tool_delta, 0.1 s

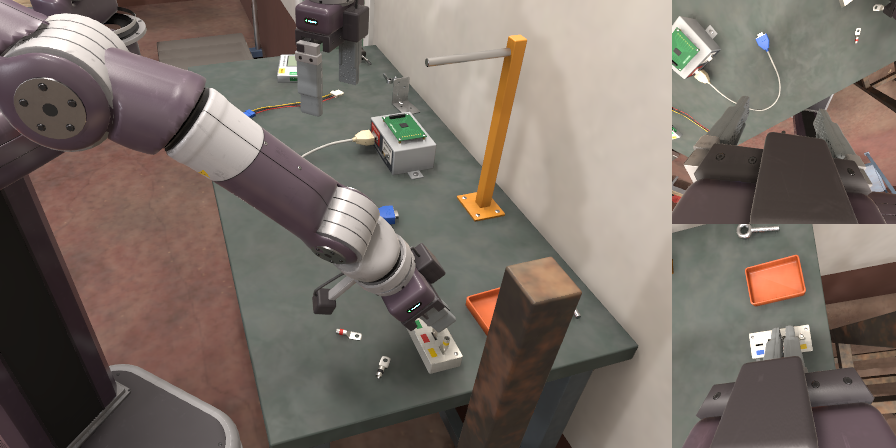R 131 546 473, 56 81 17, 30 0 -95, 7. L -6 352 706, 0 100 0, -48 0 -88, 94. Camera 606, 0 64 77, 100 0 0

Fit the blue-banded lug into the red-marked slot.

R499500502500500500493 L500500500500500500500
